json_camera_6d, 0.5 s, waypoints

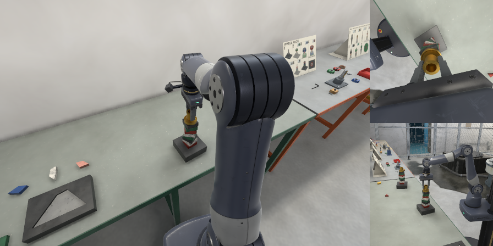R 25 -36 693, 0 71 71, -34 -66 66, 35. Base. Camera 705, 0 -71 -70
{"arm": {"position": [0.025, -0.036, 0.693], "rotation": [-0.940, 0.240, -0.242, -0.341, -0.665, 0.665], "gripper": 0.035}, "base": [0.000, 0.000, 0.000]}

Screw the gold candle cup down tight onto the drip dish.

{"arm": {"position": [0.025, -0.036, 0.694], "rotation": [-0.723, -0.486, 0.490, 0.690, -0.511, 0.512], "gripper": 0.000}, "base": [0.000, 0.000, 0.000]}
